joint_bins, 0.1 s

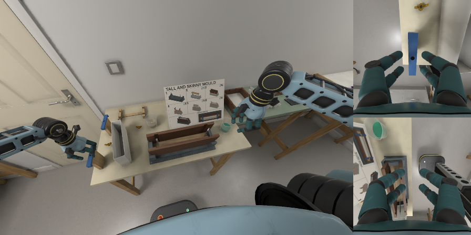R joints 119 92 -112 130 94 -96 -141, 348 -345 1177, 0 0 -100, -100 0 0, 28, tips 19 -22 131, 19 22 131, -19 22 131, -19 -22 131. L joints 98 64 -124 96 -89 63 -59, 460 358 1010, -1 0 -100, 1 -100 0, 35, tips 19 26 131, 19 -26 131, -19 -26 131, -19 26 131. Torso joints 878. Base. Head -13 50. Camera 128 -18 1573, 62 -15 -77, -23 -97 0

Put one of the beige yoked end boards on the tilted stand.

128 128 128 128 128 128 128 64 128 128 128 128 128 128 128 128 128 128 128 128 125 126 128 126 127 125 128 80 128 128 128 128 128 128 128 128 128 128 128 128 128 128 128 128 128 128
